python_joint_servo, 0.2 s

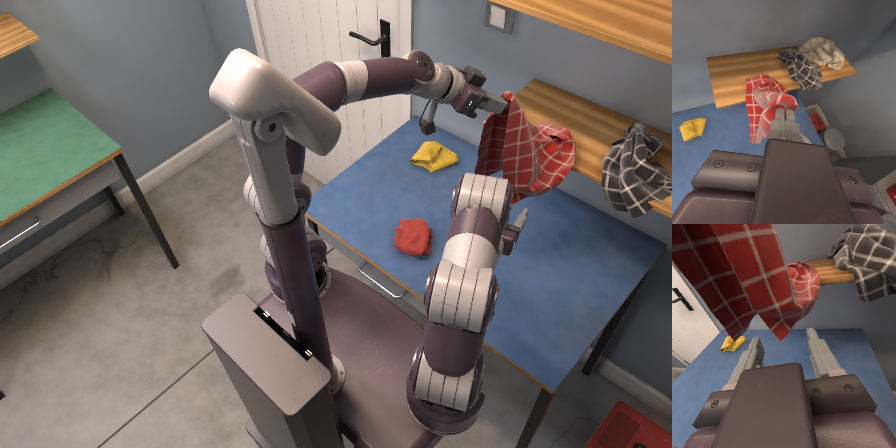R joints -26 19 49 106 12 -74 -1, 517 -12 1077, 95 25 -18, 25 -97 0, 63. L joints -7 -2 6 105 47 24 -56, 527 62 1334, 72 -39 -57, -47 -88 1, 2. Torso joints 783. Base. Camera -296 -404 2066, 40 51 -76, 71 -70 -9
right.servo_j([-0.462, 0.328, 0.859, 1.857, 0.213, -1.296, -0.024])
right.gripper.move(0.063)
left.servo_j([-0.128, -0.032, 0.105, 1.839, 0.815, 0.423, -0.974])
left.gripper.move(0.002)
torso.move(0.783)
base.move(0.000, 0.000, 0.000)

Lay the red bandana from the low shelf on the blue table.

right.servo_j([-0.451, 0.384, 0.832, 1.781, 0.204, -1.257, -0.028])
right.gripper.move(0.050)
left.servo_j([-0.128, -0.032, 0.105, 1.839, 0.815, 0.424, -0.975])
left.gripper.move(0.000)
